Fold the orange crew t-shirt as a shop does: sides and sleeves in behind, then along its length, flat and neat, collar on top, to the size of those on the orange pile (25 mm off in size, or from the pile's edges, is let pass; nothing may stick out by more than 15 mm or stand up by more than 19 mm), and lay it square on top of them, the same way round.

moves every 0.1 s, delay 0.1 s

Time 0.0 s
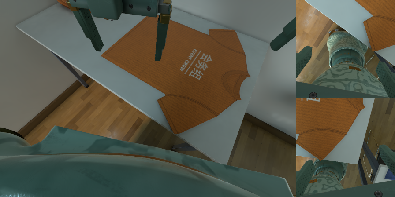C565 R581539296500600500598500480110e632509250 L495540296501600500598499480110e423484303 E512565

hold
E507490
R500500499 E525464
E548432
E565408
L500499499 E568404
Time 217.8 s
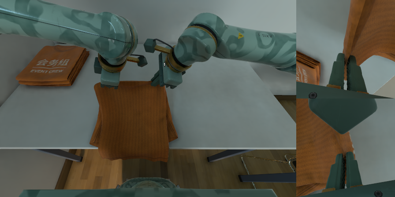C555 R509579327458588523499474596005e603538299 L469579326465590524502526404006e420513300 E500554

R500516517498500500500 L500516517498500500500
R500515516498500500500 L500516516498500500500
R501516516498500500500 L500515516e502520505
R500516516498500500500 L500515516498500500500
R500515516498500500500 L500516516498500500500
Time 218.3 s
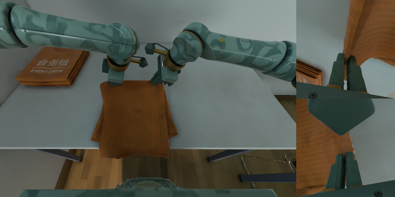C555 R509588337458588520498478597005e600543300 L469587335465591521501523403006e421523302 E500554

R500515517498501500500 L500516516498500500500
R500515517498501500500 L500515516498500499500
R500515516498500500500e491504503 L500515517498500499500
R500515516498500500500 L500516517498501500500
R500515516498500500500 L500516516
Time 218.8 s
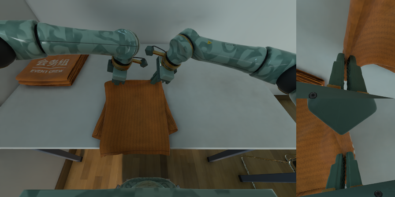C555 R509597345458589516499482598005e595546302 L469596344465592516502518402006e425531304 E500554

R501516516498500500500 L500516516499500500500
R500516517498500500500 L500515516498500500500
R500515517498500500500 L500515516498500500500
R500512515498500500500 L500513515498500499500
R500510513498501500500 L500510513498500499500
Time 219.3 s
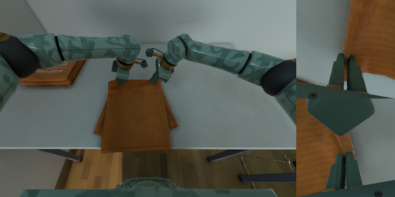C555 R509605354458590512498486599005e588550303 L469605353465593512502514401006e431539306 E500554

R500509512498501500500 L500508512498500500500
R500509512498500500500 L500508512
R500508513498500500500 L500509512499500500500
R500508513498500500500 L500509512498501500500
R501509512498500500500 L500509512498501500500
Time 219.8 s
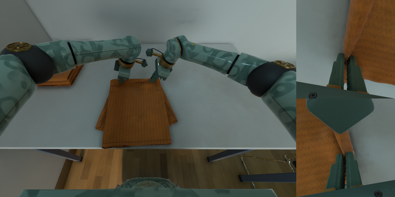C555 R509610361457590508499491600005e581552305 L469610360466593508502510400006e437544306 E500554

R500509511498500500500 L500508511498500500500
R500505507 L500505507
R500502503
hold
hold
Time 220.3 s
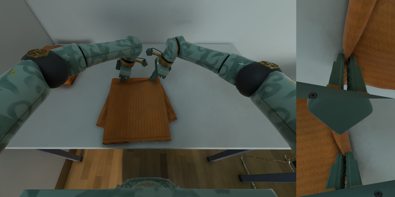C555 R509613365457590506498493600005e576553305 L469612364465594506501507400006e442546306 E500554

R500500500500500500510 L500500501500500500506
R500500500500500500508
hold
R500499499 L500499499
R500499499500500500513 L500499499501500500513
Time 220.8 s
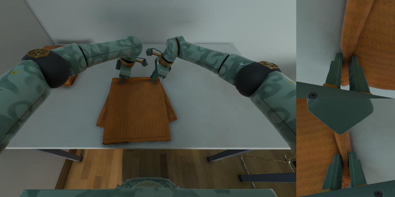C555 R509613365457590506498493600013e576553305 L469613364465594506501507400012e442546306 E500554

hold
hold
hold
R500497499 L500497499
R502487496500501498500 L500487497
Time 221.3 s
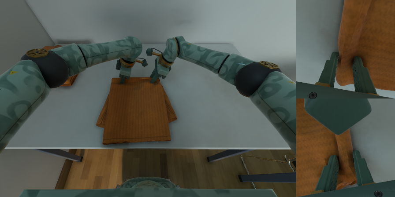C555 R509613365457590505498493600026e577553305 L469612364465594506501507400025e442546306 E500554

R504476493500501497503 L500476494500500500503
R504469490 L500469491
R504468489500500498504 L500469491
R503468490500500497500 L500470492
R504471489500500497505 L500472490
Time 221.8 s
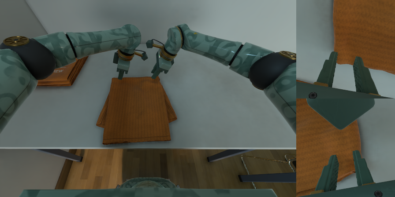C555 R511598361462592507499493600026e583544306 L469598360466594507501508400028e436537306 E500554

R505483478500499497500 L499483478500500498500
R506496466500499497500 L498496465499499497503
R506503459499499496500 L498503458499499497500
R506504458499499496500 L499504457499499497500
R506504458499499497500 L499504457499499497500
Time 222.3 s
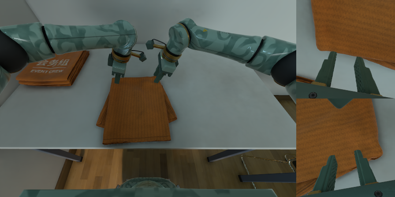C555 R514595345467594506498492600031e594541303 L468595344470595507502508400031e423532304 E500554

R506505458499499497503 L499504457499499497500
R506505458499499496500 L499504457499499497500
R506505458499499496500 L499505457499499497503
R506504459499499496500 L498505457498499497500
R506504458499499496500 L499504457498499497500
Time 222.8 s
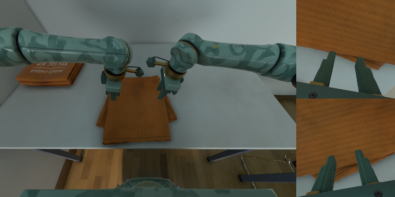C555 R517598324473596506496493600034e601541299 L468597322475597506504507400034e413530300 E500554

R506504459499499497500e507497496 L499504458499499497500
R506505458499499497503 L499504457499499497500
R506504459499499496500 L499504457499499497500
R506504459499499496500 L499504457499499497503
R506504459499500496500 L499505458499499497500
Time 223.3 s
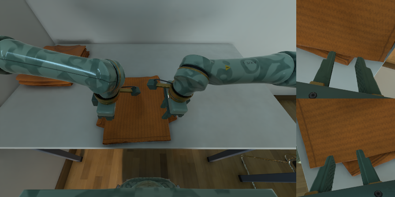C555 R521600302479598505494494600037e604541298 L467600300480598506506507400037e408529298 E500554

R506504461499499497500 L499504460499499497500
R504502475499499498500 L499502474
L500501490
hold
hold
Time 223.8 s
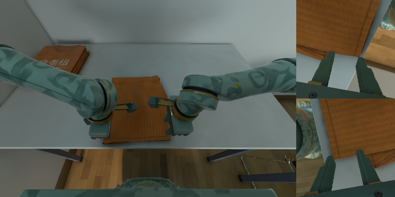C555 R522601292482598504494495600037e604542298 L467601290482598505507506400037e408530297 E500554

hold
hold
B497500500
B488500501
L500499498 B481500501
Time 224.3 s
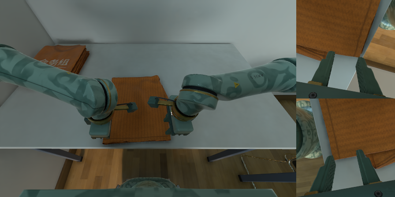C555 R522601292482598504493495600037e604541297 L467601289482598504507505400037e408529296 E500554

B484500500
hold
hold
hold
hold
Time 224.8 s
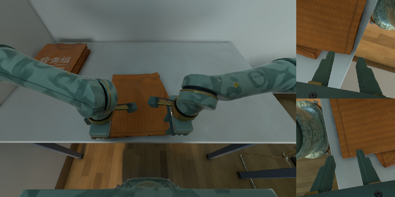C555 R522601292482598504493495600037e604542297 L467601289482598504507506400037e408529297 E500554

hold
hold
hold
hold
hold
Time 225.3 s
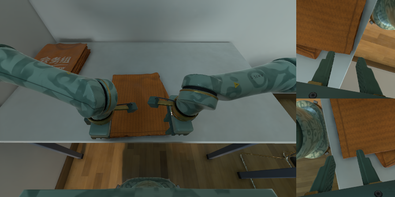C555 R522601292482598504493495600037e604542298 L467601290482598504507506400037e408530298 E500554

R499510500 L501509500
R497520501 L501519500
R497524501 L501524500
R497523500 L502522499
R498517500 L501516499
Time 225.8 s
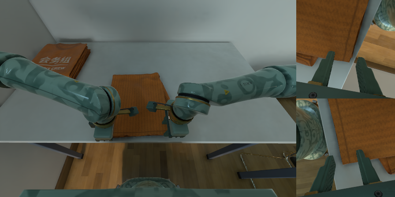C555 R521610293482598504493495600037e602547298 L468610290482598504507506400037e409536298 E500554

R500511500 L501510500
R500508500 L500508500
R500507499 L500508499
R500504499
hold
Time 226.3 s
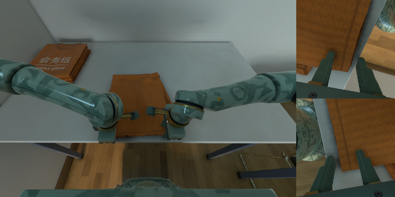C555 R521615293482598504493495600037e602550298 L468614290482598504507506400037e409540298 E500554

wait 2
R500500500 L500500500
R500502500 L500501500
L500502499
R500502499 L500502499
R500502499 L500502499
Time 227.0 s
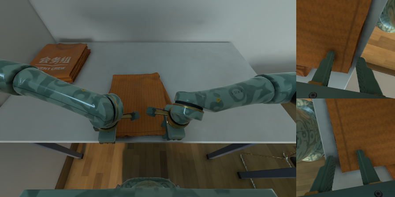C555 R521616293482598504493495600037e602551297 L468615290482598505507506400037e409541298 E500554

R500503499
R500502500 L500502500
R500502500 L500502500
R500502500 L500502500
R500502499 L500501499
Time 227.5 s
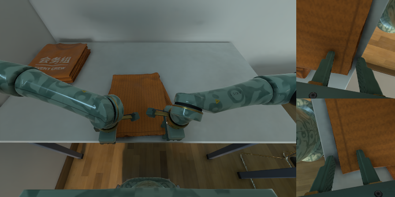C555 R521617293482598504494495600037e602552297 L468616290482598504507506400037e409542298 E500554

L500501499
hold
hold
hold
R500501500500500500491 L500500500499500500490
hold
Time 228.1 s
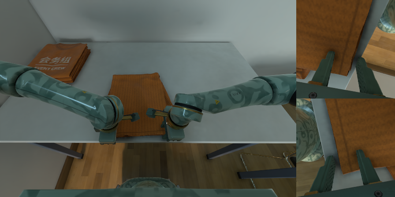C555 R521617293482598505494494600028e602552297 L468617290482598504507505400027e409542298 E500554

R500501499
L500501499
R500502499500500500490 L500501499500500500490
hold
R500502499499500500500 L500502500
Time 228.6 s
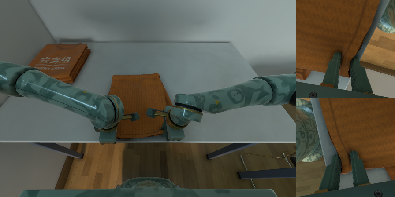C555 R521617293482598505493494600019e602552297 L468617290482598504507505400018e409542298 E500554

hold
R500502499499500500491 L500501499500500500491
hold
hold
hold
R500502499500500500495 L500502499500500500495
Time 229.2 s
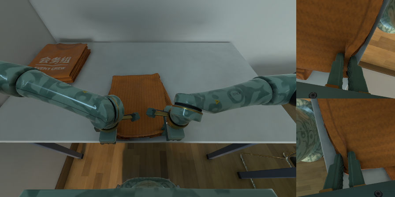C555 R521617293482598504493494600010e602552297 L468617290482598504507506400009e409542298 E500554

R500502499500500500495 L500502499500500500495
hold
hold
L499501499
R501502499499500500490
hold
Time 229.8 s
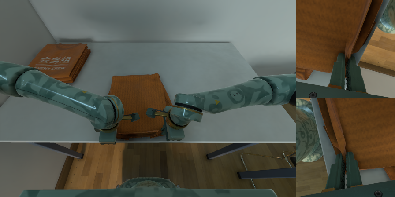C555 R521617293482598505493494600004e602552297 L468617290483598505507506400005e409542298 E500554

L500502500
R500502499
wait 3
R500491506 L499491504499500500500
R499481513 L499480509
R499475517 L499474513
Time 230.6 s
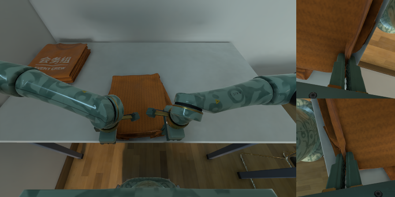C555 R521615294482598504493494600004e602550298 L468614291483598504507505400005e409539298 E500554

R499474516 L498474514
R498475518501500500500 L498476518501500501500
R498477521502500500500 L498477522502500501500
R498478523503500500500 L499478523503500501500
R499478523503501500500 L499478523503500500500
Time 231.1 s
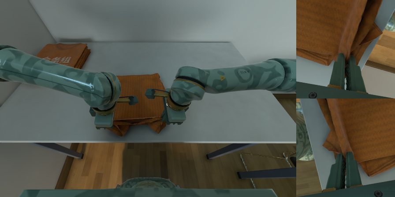C555 R520602304482598506493493600004e602542299 L467601300482598506507507400005e407529297 E500554

R499477523504501500500 L499478523504500500500
R499478523504500500500 L498478523504500500500
R498478523504500500500 L498478523504500501500
R498477523503500500500 L498477523503500501500
R498477522503500500500e496483502 L499477523503500500500
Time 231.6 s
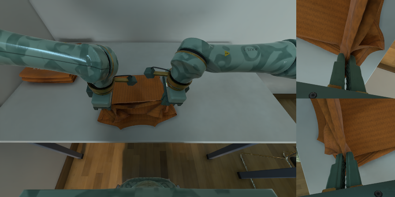C555 R519590316482598512493487599004e601534300 L466590312481598512506513401005e406522296 E500554

R498478523504500500500e495483502 L499478523504500500500
R498478523504500500500 L498478522504500500500
R499477523504501500500 L498478523504500501500
R499477523504501501500 L498478523503500501500
R499478523504500501500 L499478523503500500500
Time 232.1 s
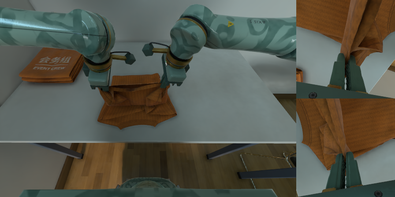C555 R518578328482597518494481598004e598527301 L465578324481597517506519402005e407516295 E500554

R499478522503500500500 L499478522504500500500
R498477522504500500500 L498477522504500500500
R498477523504500500500 L498477522504500500500
R498477523504500500500 L498478523504500500500
R499478523504501500500 L499478523504500501500e505498502
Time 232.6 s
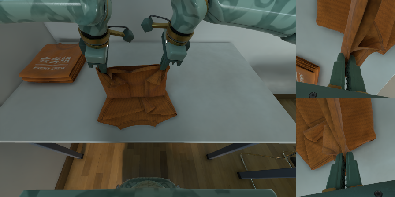C555 R517567340481596523493476597004e594521302 L464566336481596523506524403005e409512294 E500554

R499478523504501500500 L499477523504500501500e507498503
R499477523504500500500 L499478523504500500500e508494502
R499477522504500500500 L498477523504500500500e507493501
R498477522504500501500 L498477522504500500500
R498478523504500501500 L498478522504500501500
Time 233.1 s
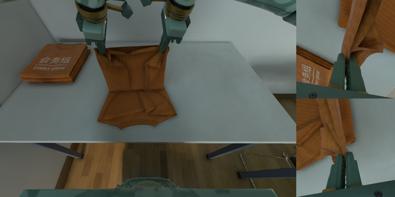C555 R516556352481594529494470595004e589515302 L463555348481594528506530405005e413510296 E500554

R498477523504500500500 L499478523504500501500
R499477522504501500500 L498477523504500500500
R499477522504501500500 L498477522504500500500
R499478521504500500500 L498479521504500500500
R499486514 L500486513
